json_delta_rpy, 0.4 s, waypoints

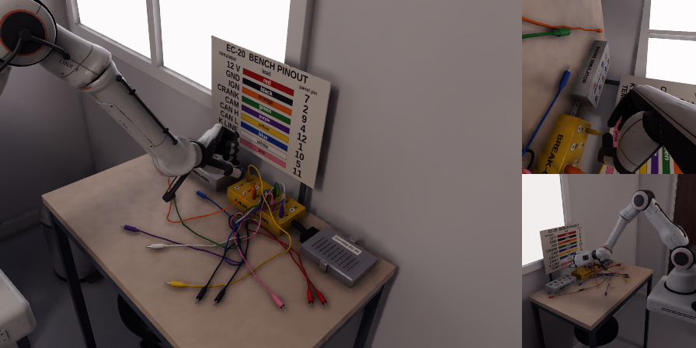R 803 -35 104, 75 -40 -53, 50 87 4, 4, tips 24 48 155, 25 86 157, 9 61 105, -14 57 93, -31 56 85. Base. Camera 54 -709 778, 64 52 -57, 66 -75 6

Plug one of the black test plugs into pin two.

{"arm": {"position": {"x": -103.5, "y": -47.5, "z": -2.9}, "rotation": {"roll": 22.0, "pitch": 6.8, "yaw": 11.7}, "thumb": {"thumb_x": -0.1, "thumb_y": -0.2, "thumb_z": -0.1}, "index": {"index_x": 0.5, "index_y": 0.2, "index_z": 0.1}, "middle": {"middle_x": -0.3, "middle_y": 0.4, "middle_z": -0.1}, "ring": {"ring_x": -0.1, "ring_y": 0.0, "ring_z": 0.1}, "little": {"little_x": 0.3, "little_y": 0.0, "little_z": 0.1}}}
